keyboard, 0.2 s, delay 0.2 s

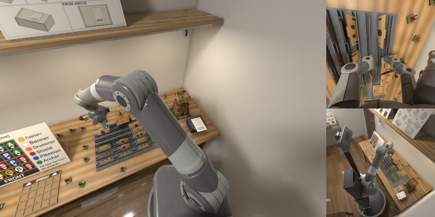R -397 687 443, -5 99 13, -39 -14 91, 15, tips 0 -20 176, 30 124 157, 0 18 179, -30 124 157. Base. Camera 1645, 0 77 64, 100 0 0

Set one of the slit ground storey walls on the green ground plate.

> a18 f19 s2 x1
